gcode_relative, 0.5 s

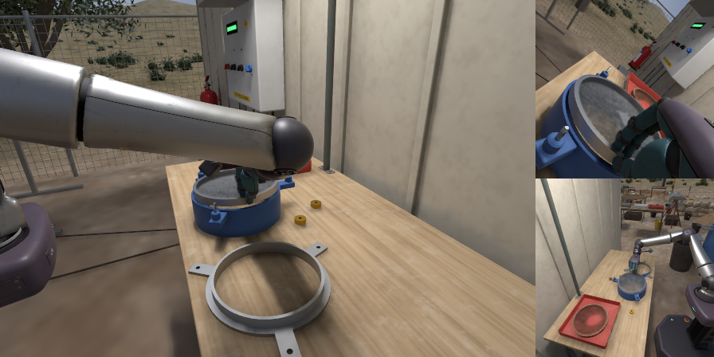R 515 -178 889, 11 34 -93, 23 91 36, 1, tips 15 39 123, 23 54 125, 6 54 126, -10 43 56, -22 42 51. Base. Camera 243 -674 1162, 50 77 -39, 83 -56 -4

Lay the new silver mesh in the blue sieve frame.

G91 G1 X-0.9 Y-0.7 Z-6.7 A1.5 B-0.3 C0.0 S0.0
